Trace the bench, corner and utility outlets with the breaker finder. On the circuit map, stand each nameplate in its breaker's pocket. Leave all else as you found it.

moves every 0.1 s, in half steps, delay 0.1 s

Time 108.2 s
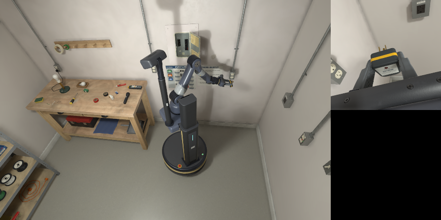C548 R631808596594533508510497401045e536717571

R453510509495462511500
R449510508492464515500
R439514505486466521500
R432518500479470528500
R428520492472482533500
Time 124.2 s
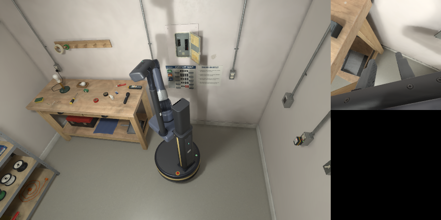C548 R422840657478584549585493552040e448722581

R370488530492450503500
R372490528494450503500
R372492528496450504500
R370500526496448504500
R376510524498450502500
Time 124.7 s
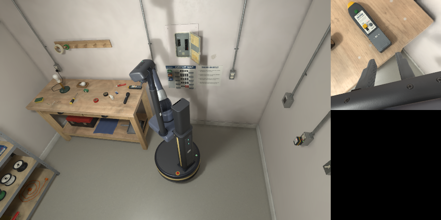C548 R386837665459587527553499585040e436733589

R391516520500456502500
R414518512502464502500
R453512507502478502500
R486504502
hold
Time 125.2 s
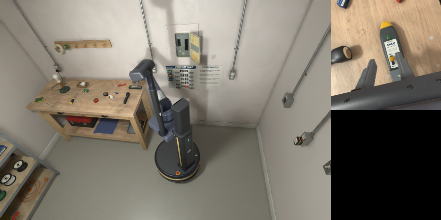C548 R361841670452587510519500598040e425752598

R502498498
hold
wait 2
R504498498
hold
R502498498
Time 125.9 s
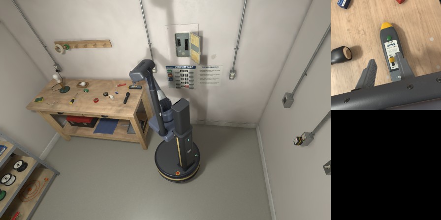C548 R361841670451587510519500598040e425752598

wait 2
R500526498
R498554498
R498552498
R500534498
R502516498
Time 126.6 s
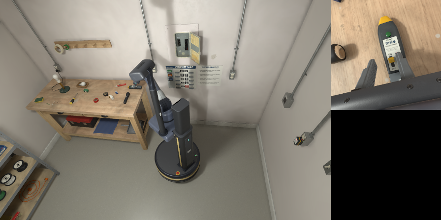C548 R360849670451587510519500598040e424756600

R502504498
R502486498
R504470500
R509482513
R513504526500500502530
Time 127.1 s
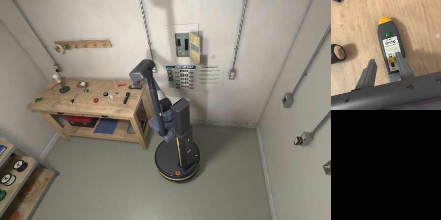C548 R360848670451587510519500598040e424756599

R510510519
R503502506500500500500
R500498498
hold
hold
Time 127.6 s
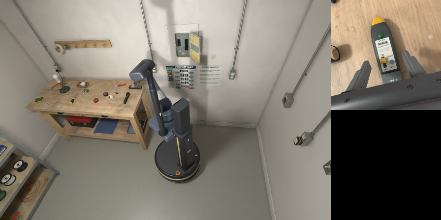C548 R362849674451587509519500598069e425759602

hold
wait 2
R500528500500500500491
R498554500500500500467
R498544500
hold
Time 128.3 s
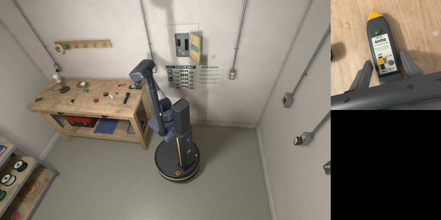C548 R361856674451587509519500598052e424763603

hold
hold
hold
R504458498500502500500
R512416497500506498500
R533388496500518496500
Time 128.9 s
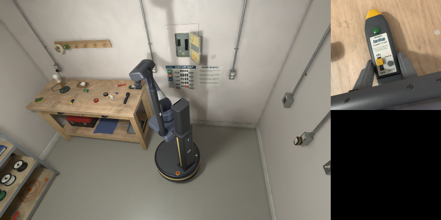C548 R361854674451587509520500598046e424762603

R553386490501530494500
R566384487502538496500
R574388486502540496500
R578390485504542496500
R580388483506542497500
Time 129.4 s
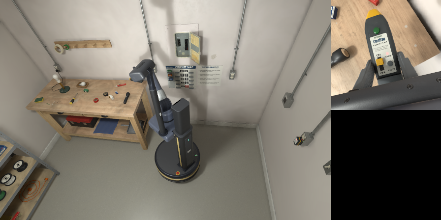C548 R376824672459588524546497589046e433735590

R581388481508542499500
R579390481508542501500
R579392481510540503500
R583388479512540503500
R581390479513540506500
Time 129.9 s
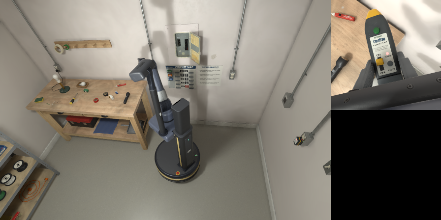C548 R397794667473585545577492563046e445714568

R581386479515540506500
R583388477515540506500
R583390479517540508500
R585388481519542508500
R586392488521542508500
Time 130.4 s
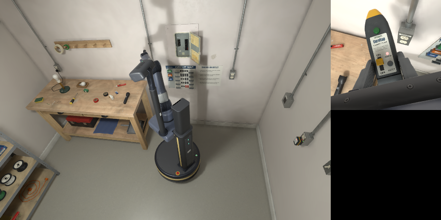C548 R419764661488576564595490529046e456704546

R589392496523542511500
R591394500523542511500
R584406504521540508500
R570424502519534508500
R540456503511520505500
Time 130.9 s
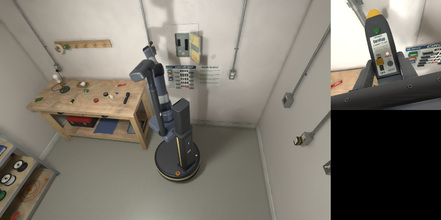C548 R443737660510561578599497490046e462702533

R514484502
hold
R500500500
hold
hold
hold
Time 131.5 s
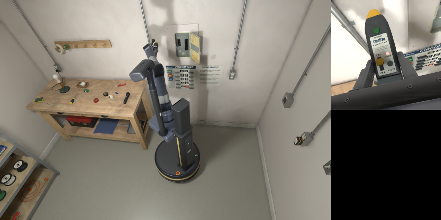C548 R448731660515558580598500481046e462702532

R498500500
hold
hold
hold
R547510493490502501500
R594524487478504501500
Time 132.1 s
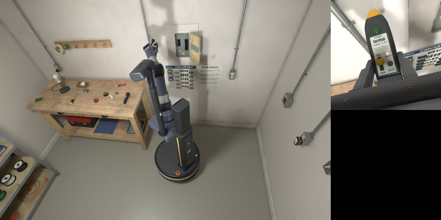C548 R448732660515558580598500481046e462702532

R627530482472504503500
R637534479467504504500
R641534478467502506500
R639534480469498507500
R626530490473496505500
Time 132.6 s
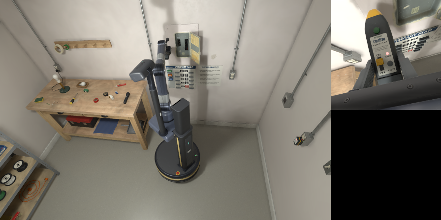C548 R483741655514579560598499479046e465702535

R604522506481498504500
R573512530490500503500
R541500545
R518484534
R506466515
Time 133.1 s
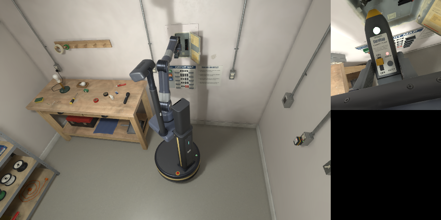C548 R504744661510586550598500480046e472706551

R500458500
R498458498
R498458498
R498458498
R502460498500498500500
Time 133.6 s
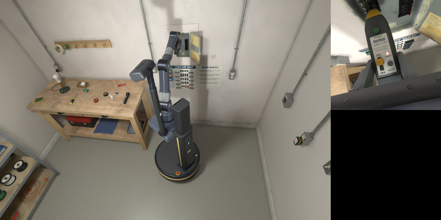C548 R505733661510586550598500480046e473707555

R508462497
R535474492500500500500
R564488487
R578498485
R572504484
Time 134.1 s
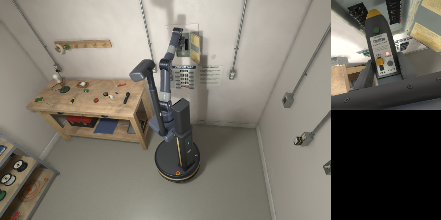C548 R515727660509586550598500481046e477709559

R546520489
R519534494
R500542498
R498542498
R498544500
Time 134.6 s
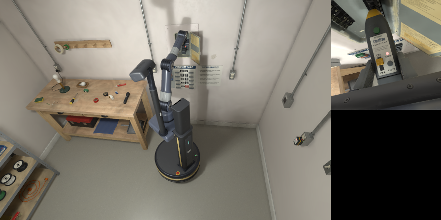C548 R523735658510586550598500481046e480709558

R498542498
R498542498
R500542498
R498542500
R490538499
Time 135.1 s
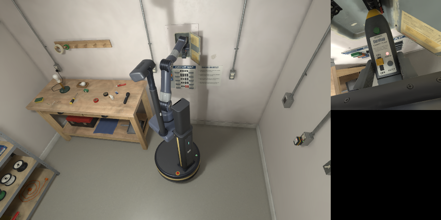C548 R523747658509586550598500481046e479708555

R466514496
R444488496
R439474503
R444470512
R452472519
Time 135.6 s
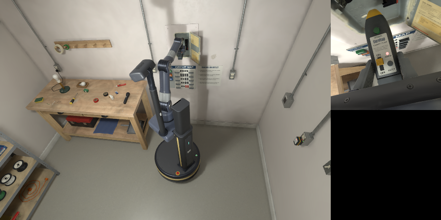C548 R512748658510586550598500481046e475706552

R458476519
R474484513
hold
hold
hold
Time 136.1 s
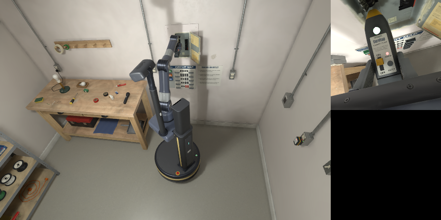C548 R505744662510586550598500481046e473707554

R500486498
R500476498
R500480498
hold
hold
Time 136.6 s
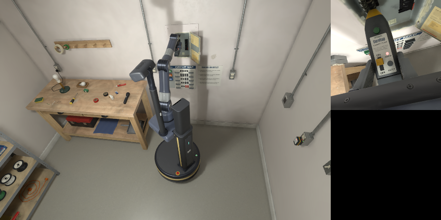C548 R505740662510586550598500481046e473707554

hold
R484504464500498500500
R465512436498494500500
R432534446494482501500
R406562481490468501500
R394576508490464501500
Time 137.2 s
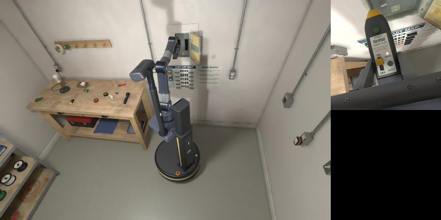C548 R497744653506587549599500487046e469704544

R393574518492464503500
R393574520492462503500
R393574520492462503500
R391578518494462503500
R394576516496464504500
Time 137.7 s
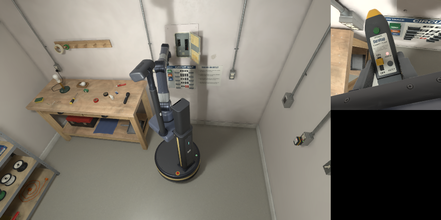C548 R467766657489591540597502523046e466705550

R392578516496464504500
R394574516496464504500
R396576514496464504500
R398576515498466502500
R397576517500466502500
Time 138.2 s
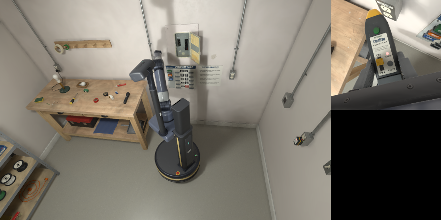C548 R438787661475592529584506554046e460710563

R395578518500466504500
R399576519502468504500
R401576519504470504500
R401576517504470504500
R401578517504470502500
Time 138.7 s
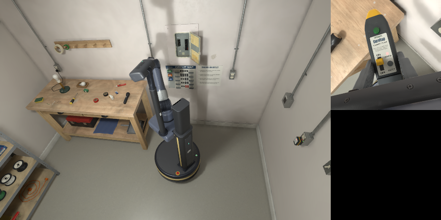C548 R410809666465591520563508578046e450721580

R401578519506472505500
R399580519507472505500
R399578517507470505500
R402578515509472507500
R403578517511472507500
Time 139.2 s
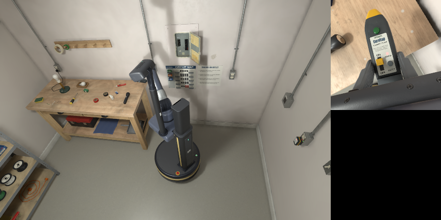C548 R382831671457590512538506592046e435740595

R408578516511474507500
R438574511507482505500
R469570505
R492552503502498502500
R500530502502500502500
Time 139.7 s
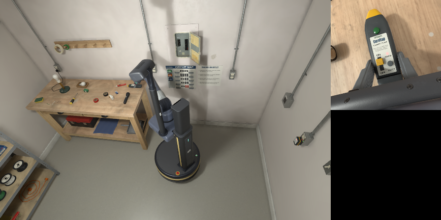C548 R362853674451587509519501598046e425762602

R504512500
R504502498
hold
hold
R502502498500500500514
hold
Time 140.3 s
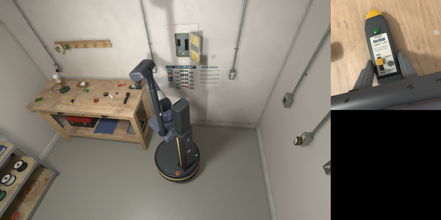C548 R362857674450586510519500598046e424764603

hold
hold
hold
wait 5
R502456500
R499422506500500500480
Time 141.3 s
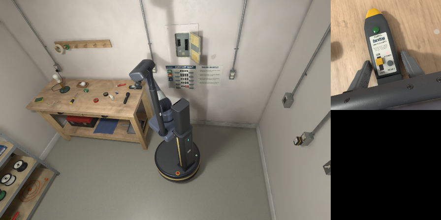C548 R362857674450586510519500598060e424765603

R496442518
R493488525
R496516520
R499524508
R504516498
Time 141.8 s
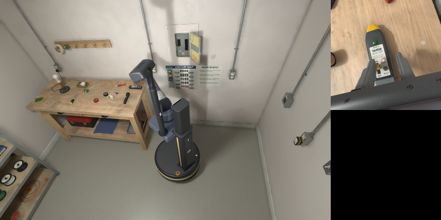C548 R360849679451587510519500598040e425765604

R510508497
R515508496500500498500
R515508496
R508508497
R506506497
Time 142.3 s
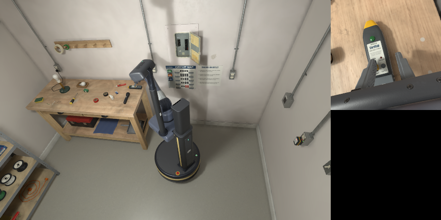C548 R362850679450586510520500598040e425765604

R506488497
R504470496
R502470498
hold
hold
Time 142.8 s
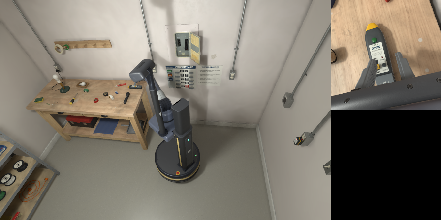C548 R363846679451587510520500598040e426762603

R500498500
hold
R504492498500500500526
R520464500502510500500
R542438501504522500500
R578444501508540501500
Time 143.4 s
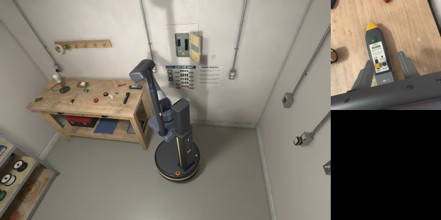C548 R364843679451587512522500597054e427758602

R613472499512558499500
R635486497516564502500
R644490494520566504500
R648492493523566507500
R646488490527564509500
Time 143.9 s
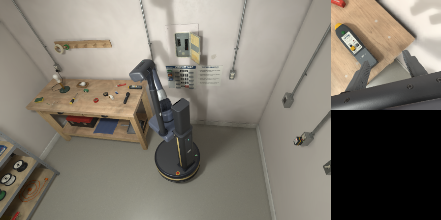C548 R394835679464582545567490573066e439734591

R650484491529560511500
R650480493533556514500
R653476497537554514500
R651472499539550514500
R651466499543548515500
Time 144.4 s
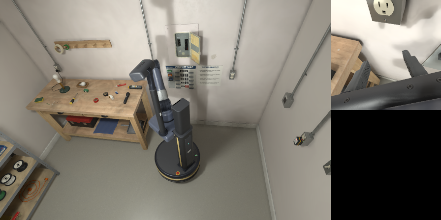C548 R434829677490561579596486523066e450724584

R643464498543544513500
R629466495541538513500
R605472494535528512500
R559484497519516506500
R522494499
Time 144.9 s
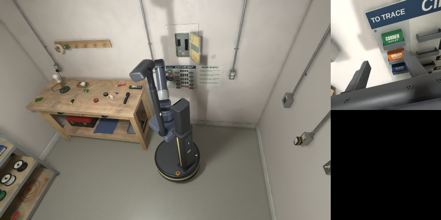C548 R469820676516528595599499484066e461726588

hold
hold
hold
hold
R498502500
hold
